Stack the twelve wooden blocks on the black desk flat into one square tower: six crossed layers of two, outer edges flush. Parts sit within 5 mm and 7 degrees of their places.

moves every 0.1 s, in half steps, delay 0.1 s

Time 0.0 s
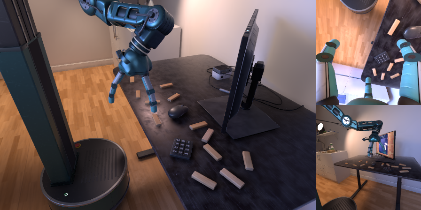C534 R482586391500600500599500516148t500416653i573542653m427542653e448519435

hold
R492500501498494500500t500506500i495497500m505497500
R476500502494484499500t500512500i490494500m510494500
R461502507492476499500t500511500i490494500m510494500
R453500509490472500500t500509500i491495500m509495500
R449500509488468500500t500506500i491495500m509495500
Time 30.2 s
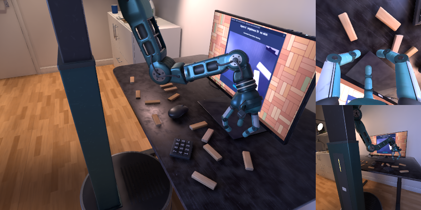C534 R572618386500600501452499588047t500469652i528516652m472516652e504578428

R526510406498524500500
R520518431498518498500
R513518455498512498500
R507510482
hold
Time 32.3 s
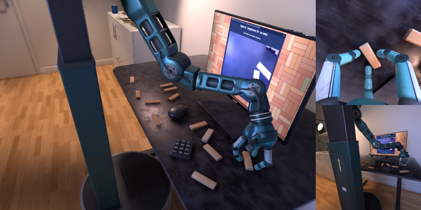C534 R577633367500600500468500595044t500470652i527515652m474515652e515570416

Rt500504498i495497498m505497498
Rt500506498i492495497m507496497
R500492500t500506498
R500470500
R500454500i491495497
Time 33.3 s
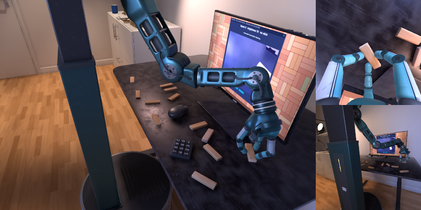C534 R577624367500600500468500595029t500479651i522513652m482510651e514571417

hold
B496500500
B486500500
B472500500
B459500500
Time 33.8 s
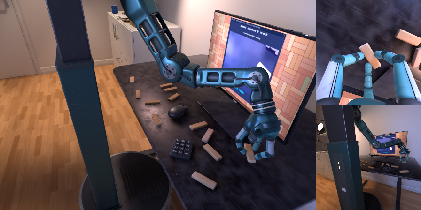C534 R576624366500600500468500595029t500479651i522513652m482510651e512570416

B449500500
B443500500
R498500500 B442500500
B445500500
B452500500
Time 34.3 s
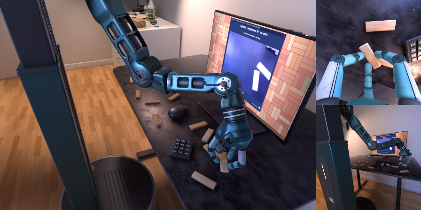C534 R549623356500600500468500595029t500479651i522513652m482510651e487571406

B462500500
B475500500
hold
hold
hold
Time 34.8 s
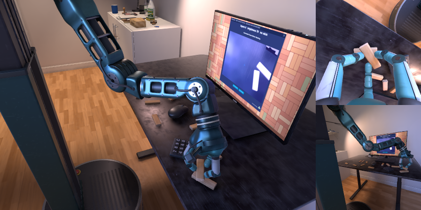C534 R532623349501600500468500595029t500479651i522513652m482510651e470571399

hold
hold
R496496498500502500500
hold
R502502502
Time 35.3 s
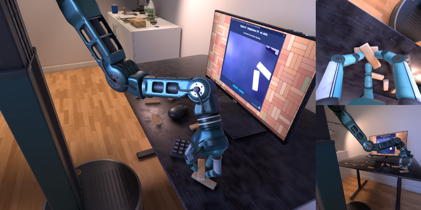C534 R533623350500600500468500595029t500479651i522513652m482510651e471570399

hold
hold
R491484523500496500500
R485470551500492500500
R487474579500490498500
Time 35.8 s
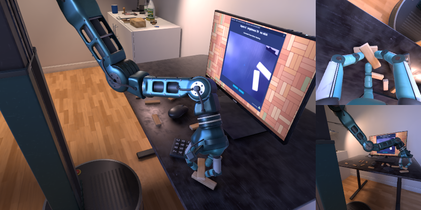C534 R533622352500600500467500595029t500479651i522513652m482510651e470571401

R490486599500488500500
R491494607500486502500
R493496609502486500500
R493498609502488500500
R491500609500488502500
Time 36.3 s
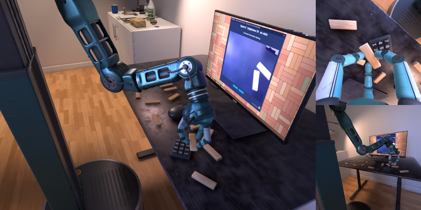C534 R530618378501600500457501590029t500479651i522513652m482510651e461578413

R493502609500488502500
R493500607502488500500
R493500607502488500500
R493500607502488500500
R493500607502488500500
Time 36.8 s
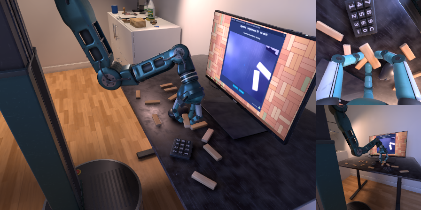C534 R528618407501600499447501585029t500479651i522513652m482510651e455581423

R493500607502488502500
R491500609502488502500
R493500609502486500500
R493500607500486500500
R493500605500488502500
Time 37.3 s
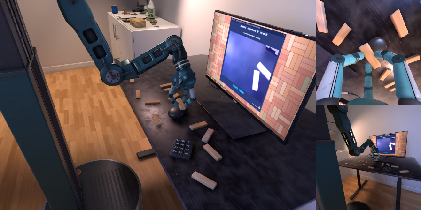C534 R526618437501600500437501578029t500479651i522513652m482510651e454581432

R493500607502488500500
R493500609502488500500
R491500609502488500500
R493500607502488500500
R493500607502488500500
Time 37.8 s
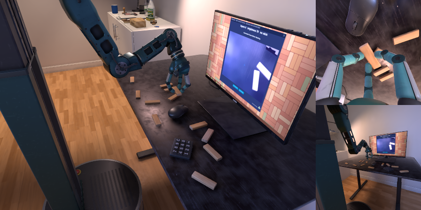C534 R524618467501600500428501570029t500479651i522513652m482510651e458578443

R493500607500488502500
R493506605500486502500
R492512601502488500500
R493518581502490500500
R495522554502492500500
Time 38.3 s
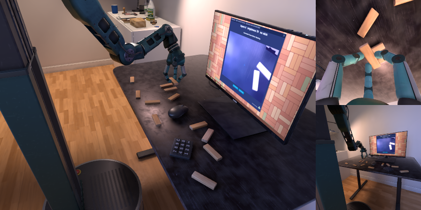C534 R522620495500600499421500561029t500479651i522513652m482510651e463570459

R498516526
hold
hold
hold
hold
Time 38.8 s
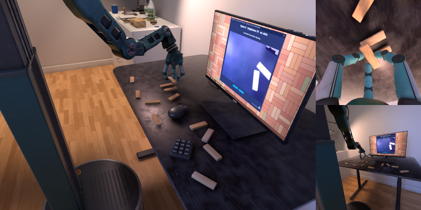C534 R521623503500600500419500558029t500479651i523513652m482510651e463567463

hold
R504518502
R506532502
R504532502
R502522500
